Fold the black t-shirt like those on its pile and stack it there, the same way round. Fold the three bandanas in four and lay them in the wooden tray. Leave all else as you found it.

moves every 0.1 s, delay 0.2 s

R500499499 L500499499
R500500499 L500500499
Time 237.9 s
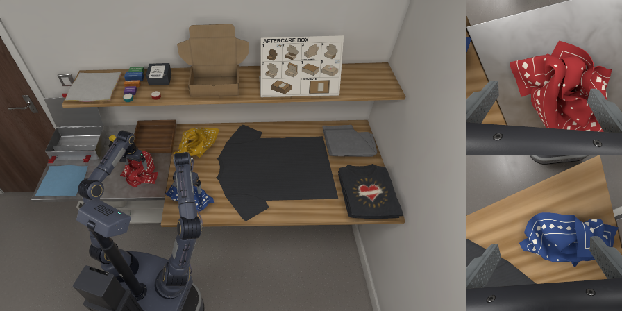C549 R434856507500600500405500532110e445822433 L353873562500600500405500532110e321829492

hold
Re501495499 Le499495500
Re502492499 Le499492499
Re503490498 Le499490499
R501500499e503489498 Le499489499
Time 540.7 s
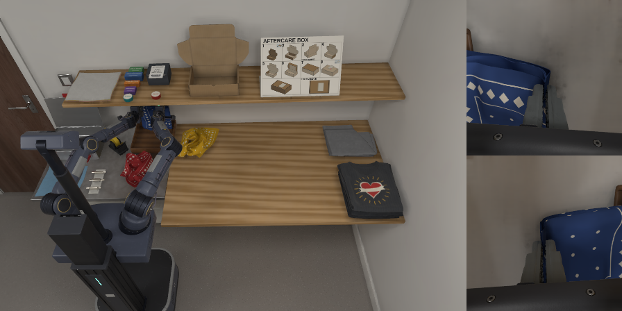C549 R378866680499535594499594465004e411827555 L341866681505535593501406535004e299825560

R499510485492500500500 L498509485492500500500
R499509484492500500500 L498509484493500500500
R499509484493500500500 L499510483493500500500e490496501
R500509484493500500500e504498498 L500510484493500500500e491497501
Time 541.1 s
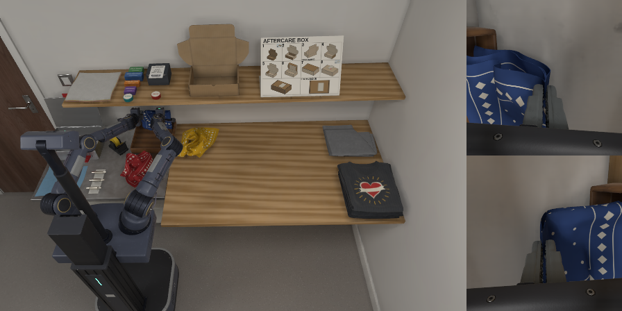C549 R378872675498544590499590456004e412825554 L341872676505544590502410544004e296822560

R500511485493500500500 L499510486493500500500
R499511486494500500500 L499511486494500500500
R499511486494500499500 L498511485494500500500
R499511486494501500500 L499511486493500500500
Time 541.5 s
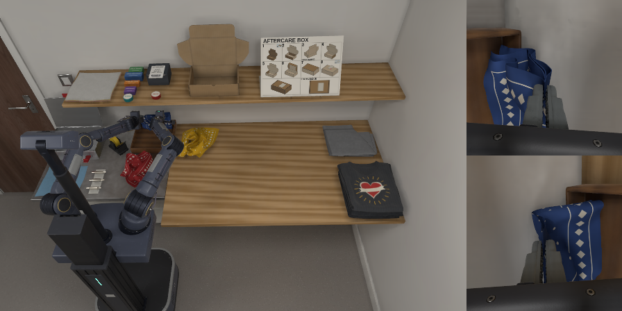C549 R378876669498553585499585447004e414822552 L341876670505553585502415553004e293819560

R499511486494500500500 L499511486493500500500
R499512487494500500500 L499512486494500500500
R499511487494500500500 L499512486494500500500
R499512486493500500500 L499512486494500500500
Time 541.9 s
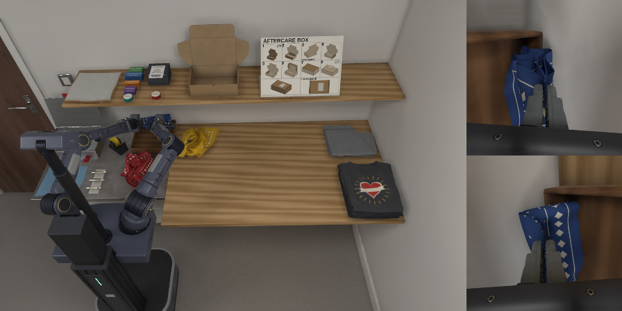C549 R377882663499560580499580440004e415821551 L340882664505561579502421561004e291818560

R500511486493500500500 L499511486494500500500
R500511486494500500500 L499511486493500500500
R499511486494500500500 L499511486493500500500
R499511486494500500500 L499511486494500500500
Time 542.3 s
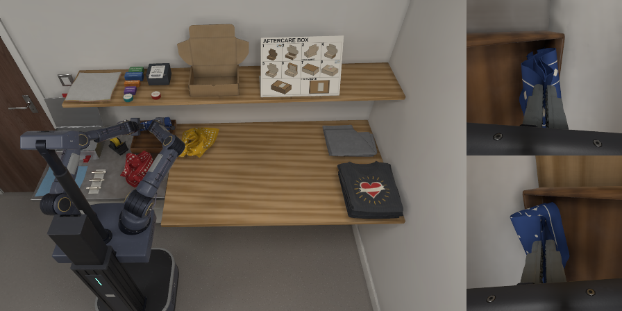C549 R377887658498567574499574433004e416820551 L340887659505567574502426567003e290817560

R499511486493500500500e503506500 L499511486494500500500
R500511486493500500500 L499511486494500500500
R499510488495500500500 L499510488494500500500
R499508490496500500500 L499508490495500500500
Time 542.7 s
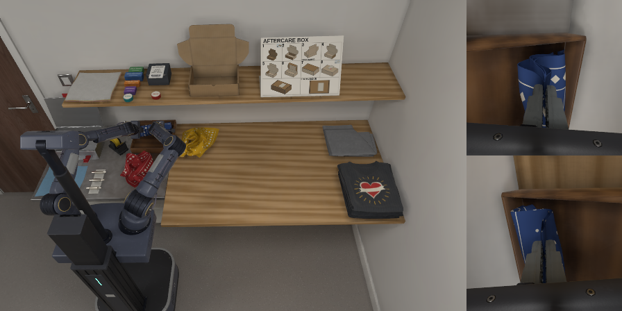C549 R377892652498574568498568426004e417821550 L340892653505574567502433574003e288817560

R499506492496500500500 L499506492496500500500
R499503494 L499503494
L499501496
R500500498
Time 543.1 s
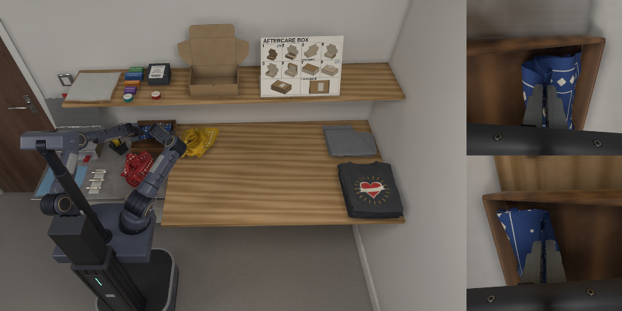C549 R377896649498578562498562422004e418822550 L340896650505579562503438579003e287818561

hold
hold
R499496501 L499497501501500500500
R499493504502501499500 L499494504502500500500
